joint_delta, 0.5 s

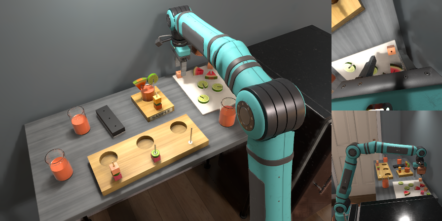R joints -2 15 83 0 82 91, 812 26 945, 0 0 -100, 100 1 0, 63. Base. Camera -83 330 1625, 69 -18 -70, -29 -96 -5

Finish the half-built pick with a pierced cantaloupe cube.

R500500525500469500500 B500500500
